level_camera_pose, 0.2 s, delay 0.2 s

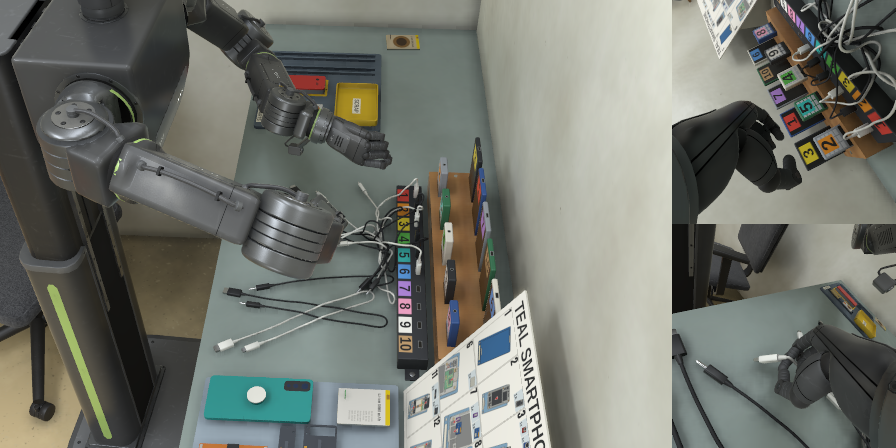R -78 1080 986, -10 99 -5, -28 2 96, 0, tips 13 37 91, 17 43 93, 5 38 53, -8 36 47, -18 35 43. L 97 945 1132, 85 34 40, -43 0 90, 13, tips 14 -22 90, 14 -57 91, 5 -36 62, -8 -34 56, -18 -33 50. Base. Camera 1109, 0 71 71, 100 0 0
R480770496490599495472502596000t500500500i500500500m500500500r500500500l500500500 L524736533585534540457500590013t500500500i500500500m500500500r500500500l500500500 B500500500

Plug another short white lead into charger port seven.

R477777498484599493458500591000t503509495i501490494m500500501l501499501 Lt499501500m500499500l501500500
